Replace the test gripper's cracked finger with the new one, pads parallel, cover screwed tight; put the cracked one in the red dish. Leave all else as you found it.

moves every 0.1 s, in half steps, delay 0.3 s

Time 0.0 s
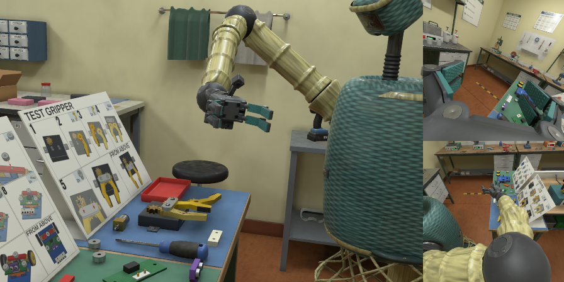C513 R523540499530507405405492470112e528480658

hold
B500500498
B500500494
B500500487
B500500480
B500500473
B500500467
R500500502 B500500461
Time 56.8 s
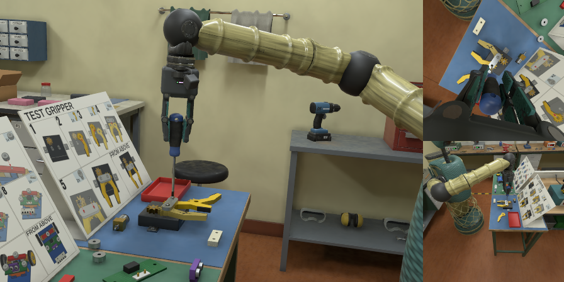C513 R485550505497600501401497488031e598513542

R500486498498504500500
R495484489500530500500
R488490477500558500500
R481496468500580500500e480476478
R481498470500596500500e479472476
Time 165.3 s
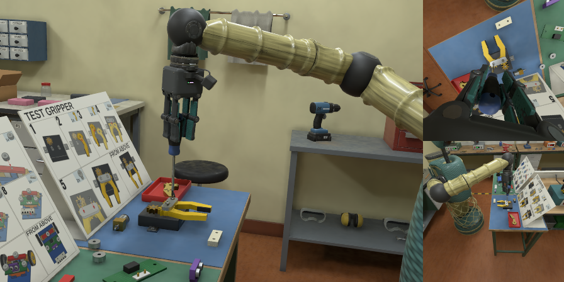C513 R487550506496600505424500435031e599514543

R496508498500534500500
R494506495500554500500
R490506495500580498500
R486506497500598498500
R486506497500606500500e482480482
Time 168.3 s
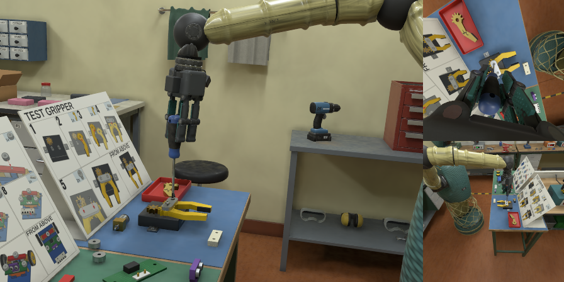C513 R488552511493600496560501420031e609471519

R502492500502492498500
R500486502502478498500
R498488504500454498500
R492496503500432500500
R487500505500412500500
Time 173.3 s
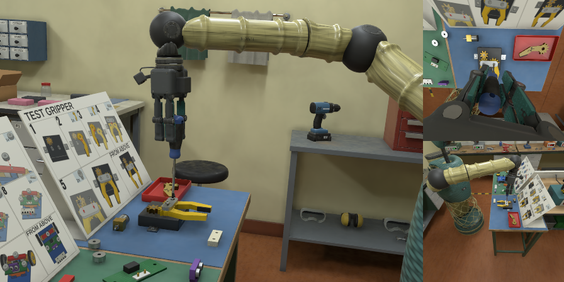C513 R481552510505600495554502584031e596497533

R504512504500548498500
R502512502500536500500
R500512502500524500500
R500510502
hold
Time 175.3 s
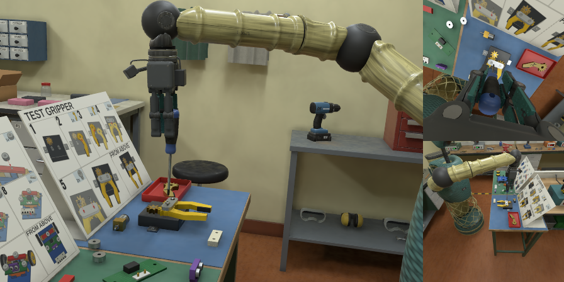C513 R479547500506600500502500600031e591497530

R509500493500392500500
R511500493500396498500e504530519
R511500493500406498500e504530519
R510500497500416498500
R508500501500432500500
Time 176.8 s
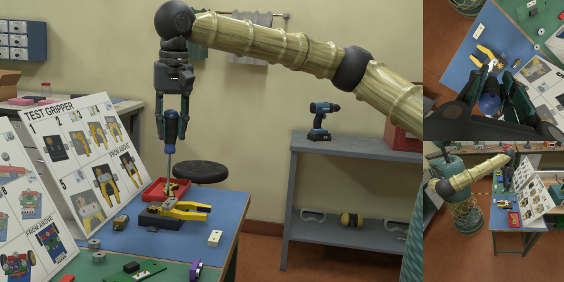C513 R483547497500600506402501482031e592510538

hold
R500498500
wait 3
R500504496500502500500
R501508494500506500500
R501510494
R500508496500504500500
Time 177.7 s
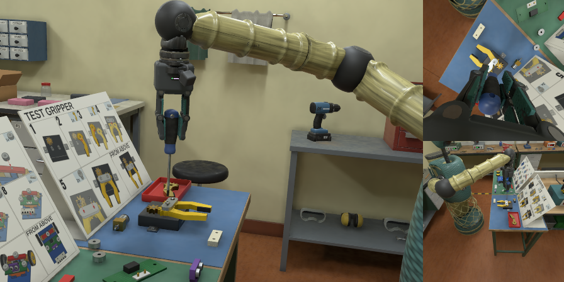C513 R483547497499600506402501481031e592510538

R500506498
R500506498
R500510498
R500512500500502500500
R498508500500514500500
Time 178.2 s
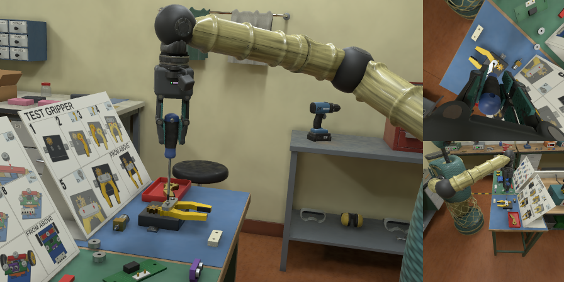C513 R483549496500600506401501485031e592511538

R496506500500532500500
R494506499500550500500
R492506499500564500500e491492491
R490506501500582500500
R487506505500600500500
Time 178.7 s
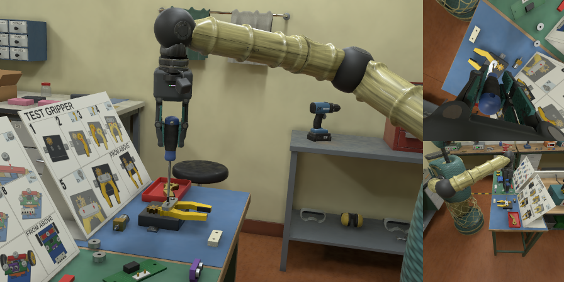C513 R483551495500600506400500497031e591510538

R487506507500610500500
R489506509500612500500
R493506509500612500500
R495506511502614500500
R497506512502614500500
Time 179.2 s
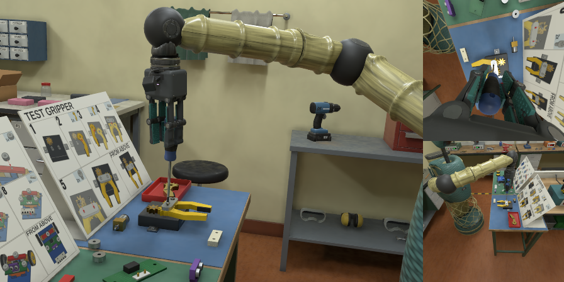C513 R480551496505600504429501570031e589505533

R499506512500614500500
R503506512500614500500e519476496
R505506513500614502500e522474498
R507506511500612500500e525468495
R509506509502610500500e527462491
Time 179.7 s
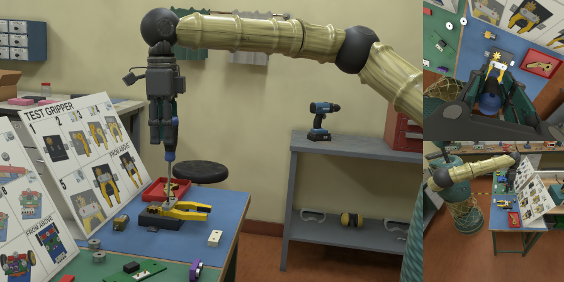C513 R479551499506600498526501597031e591498530

R511506505502608500500
R514506503502608500500
R514506502502608500500
R512506499502608498500
R510506497502594498500
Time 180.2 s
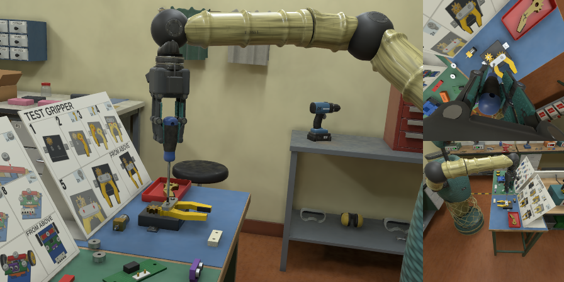C513 R481551502501600493596501527031e598489528

R508506497502574498500
R506506499500546498500
R502504500500520498500
hold
hold
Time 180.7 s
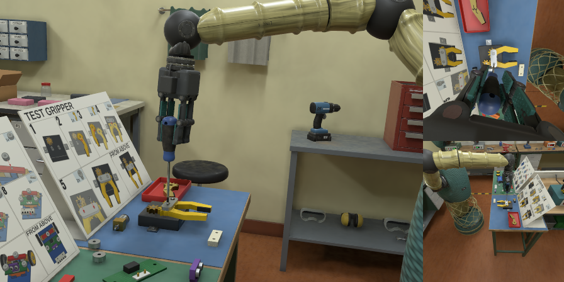C513 R484551502495600494585501447031e604476522

R502504500502498498500
R502494500502492498500
R502486502502482498500
R498486504500460498500
R492494501500438500500
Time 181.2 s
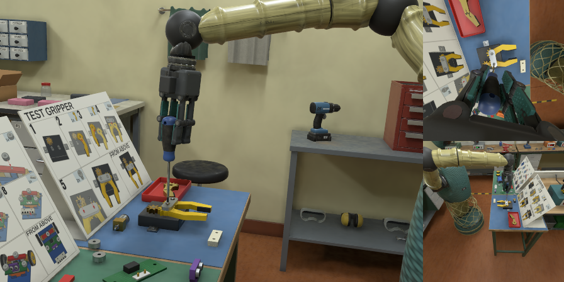C513 R485551501494600495576501435031e605475521

R488502503500416500500
R486500500500400500500
R486500498500394500500
R487500495500392500500
R489500493500392498500
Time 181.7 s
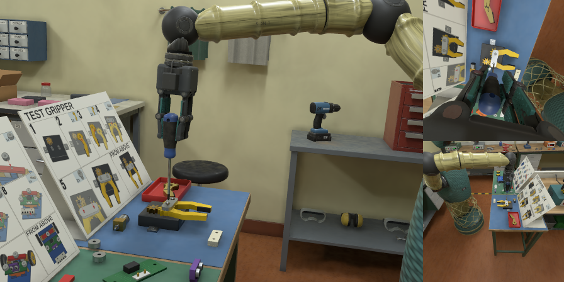C513 R484549502497600494595501467031e602481525

R489500491500394498500
R491500489500392500500
R493500487500390500500e475540509
R496500485500388500500
R498502484500388498500
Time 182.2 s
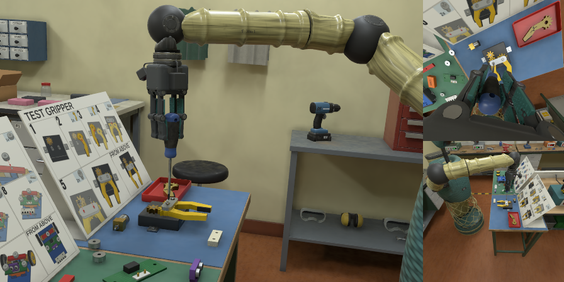C513 R480549502504600494578501562031e594493529

R502500484500388498500
R505500487500388500500
R507500489500388500500
R509498491500388498500
R511500491500388498500e502530518
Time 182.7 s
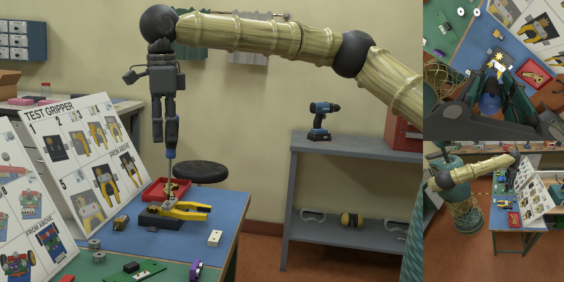C513 R479549498507600500486501599031e589502531

R513500493500390498500e508532521
R512500499500392500500
R512498501500392498500
R514498503500392498500
R512500503500398498500e522508517
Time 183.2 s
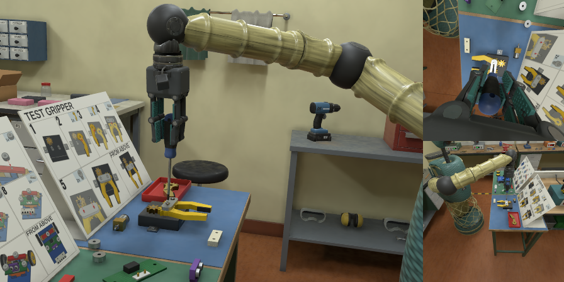C513 R481549495503600507407501536031e590509536

R509500507500410500500e523494511
R506500505500428500500
R504500502500450500500
R502502502500470500500
R502504502500484500500
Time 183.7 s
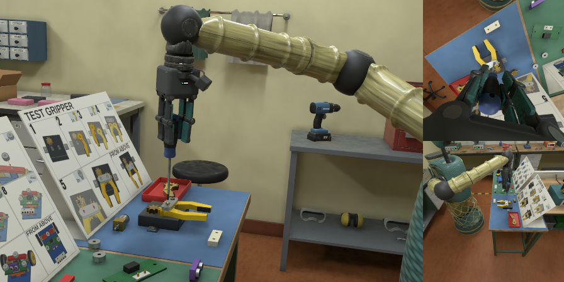C513 R485549497496600506423501436031e595512540

R500508500500498500500
R498514500500508500500
R498512498500522500500
R498506496500538500500
R494506495500560498500
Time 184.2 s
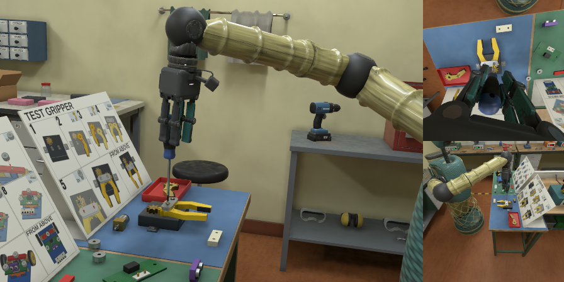C513 R485550497494600505442501418031e596515542

R491506493500586498500
R489506493500602498500
R489506495500606500500
R488506497500606500500e482476478
R486506498500608500500e482480478
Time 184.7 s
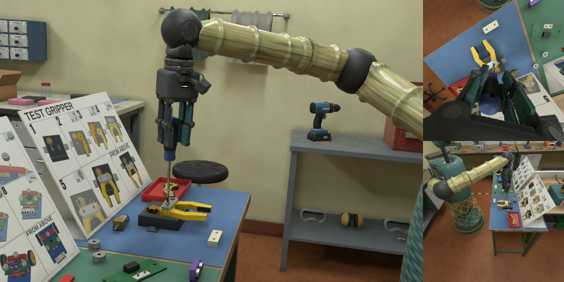C513 R484551496497600506412500453031e594510539

R486506500500612500500
R487506505500612500500
R489506507500612500500
R491506509500612500500
R493506509500612502500
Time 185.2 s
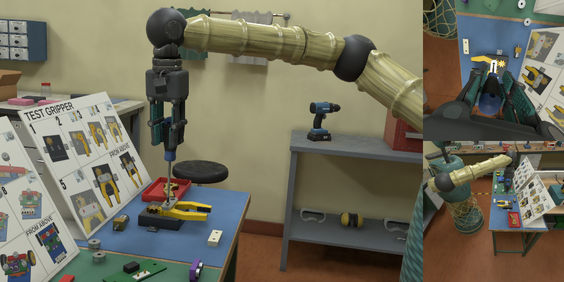C513 R481551496504600506413501549031e590503533

R497506512500612502500
R499506512500612502500
R501506512500612502500
R503506512500612500500
R505506511500612502500
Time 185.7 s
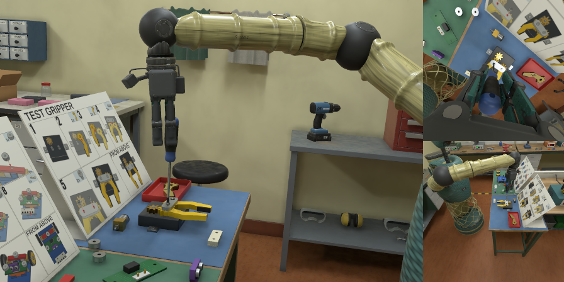C513 R479551498508600500488501599031e590495528

R509506509502612502500
R511506507502612500500
R511506505502612500500
R512506501502612500500
R514506500502610500500
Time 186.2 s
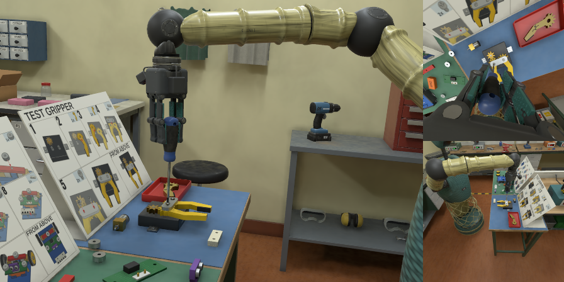C513 R480551501504600493579501561031e596486525

R512506497502600498500e519456470
R510504497502582498500e511468475
R506504499502556498500
R504504500502526498500
hold
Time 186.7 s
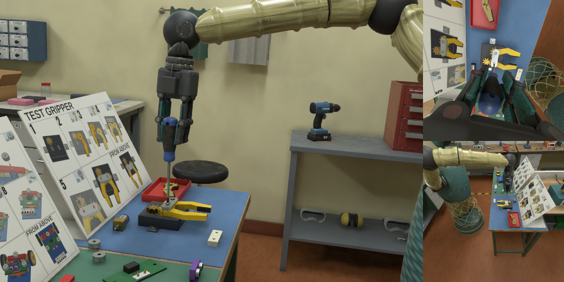C513 R484551502495600493593502464031e604473519

hold
R502494502502494498500
R502486504502482498500
R498486504502460498500
R492494501500438500500
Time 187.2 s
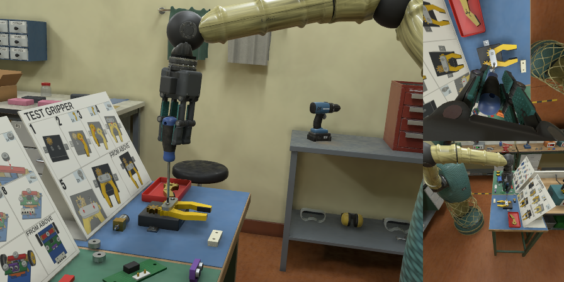C513 R485551502493600494576501435031e605470516

R488500501500416500500
R486502500500400498500
R486500498500394498500
R485500494500392500500
R487500493498392500500
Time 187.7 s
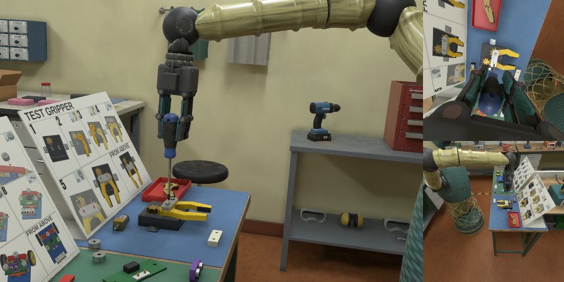C513 R483549502497600493597502476031e603477521

R489500491500390498500
R491500487500388498500
R494500485500388500500
R498502486500388500500
R500500486500386500500
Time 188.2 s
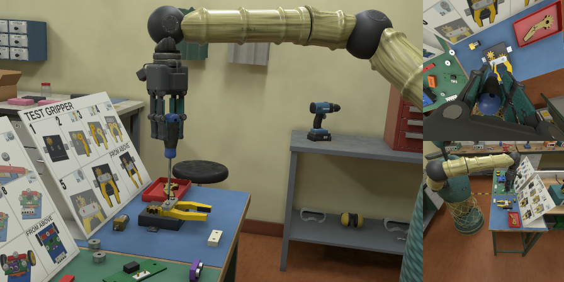C513 R480549502504600493578501562031e595490527

R502500486500386498500
R503500486500388498500
R507500487500388498500
R511498491500388500500
R513500493500390500500e508530523
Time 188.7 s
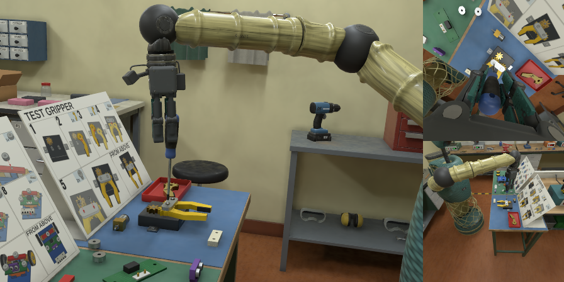C513 R479549498508600501473501596031e589498530

R513500495500390498500e507536525
R510500497500392498500e510532523
R512498499500392498500
R514498503500392498500
R511500505500400498500
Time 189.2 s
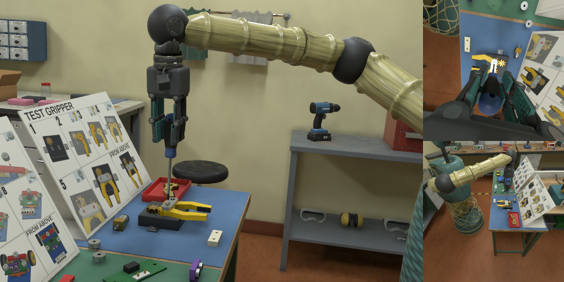C513 R482549496503600507406501534031e590506535

R507502507498412500500
R506502505500432500500
R504500504500450500500
R502502502500470500500
R502506500500486500500
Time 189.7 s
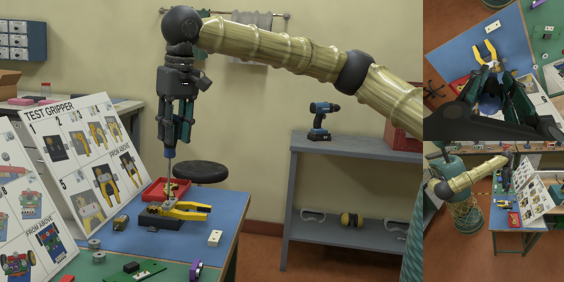C513 R485549496496600507424501435031e594513541

R502508498500500500500
R500510498500510500500e496508502
R496508498500524500500
R496506498500538500500
R494506495500562500500
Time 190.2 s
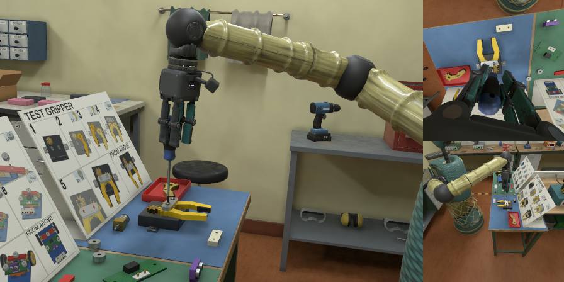C513 R486551497494600505442501419031e596516542

R491506493502588500500
R487506493502602498500
R487506495500606498500e480476476
R488506499500608500500e484482480
R488506501500610500500
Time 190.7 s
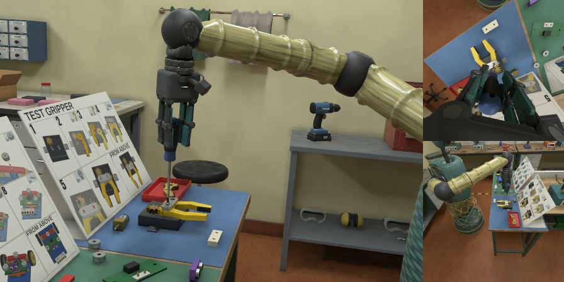C513 R484551496497600507411501454031e594512540

R488506503500612500500
R487506505500612500500
R489506507500612500500
R491506509500612500500
R493506509500612500500
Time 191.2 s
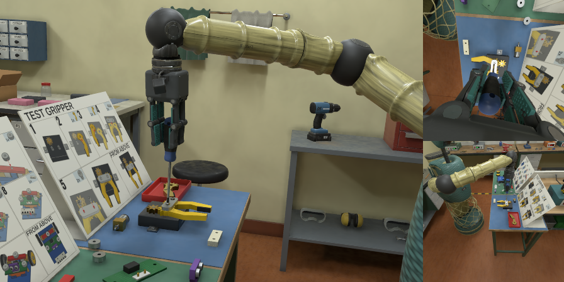C513 R481551496504600506409501541031e589505534

R497506512500612500500
R499506512500612500500
R501506512500612500500
R505506513500612500500
R507506511500612502500
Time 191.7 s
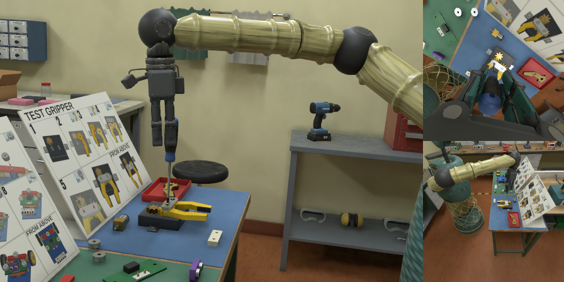C513 R479551498508600499500501600031e589498530

R509506509500612502500
R509506507502610500500
R512506503502610500500e530456485
R514506502502612500500
R514506500500612500500
